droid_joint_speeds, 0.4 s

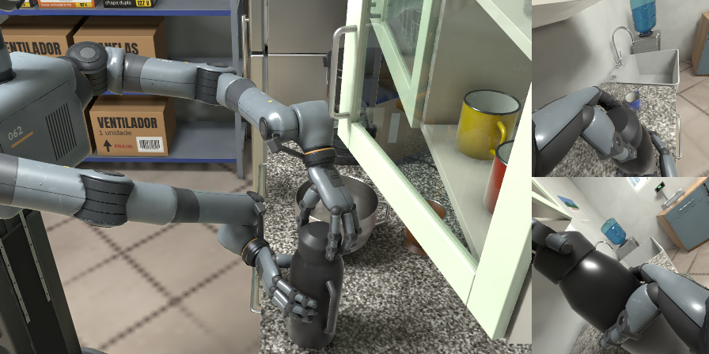R joints 84 -1 -106 48 -159 87 24, 703 38 140, 97 15 -17, 15 -99 0, 96, tips 17 -11 122, 29 108 121, 6 104 126, -18 106 121. L joints 70 41 -53 79 79 -61 26, 703 33 268, -15 -27 -95, -89 46 1, 71, tips 16 -5 124, 28 -92 127, 6 -94 125, -17 -92 121. Torso joints 760. Camera 912 -745 963, -31 76 -57, 93 37 -1

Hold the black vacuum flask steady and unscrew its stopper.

[0.01, 0.01, 0.00, 0.02, 0.00, 0.00, 0.00, 0.11, 0.000, 0.000, 0.000, 0.002, 0.000, 0.000, 0.000, 0.000, 0.000, 0.000, 0.000, 0.000, 0.01, 0.00, -0.31, 0.45, -1.24, -0.43, 2.24, 0.42, 0.003, -0.001, -0.002, 0.001, 0.000, -0.003, 0.000, 0.005, -0.002, 0.000, 0.003, 0.000, -0.002]
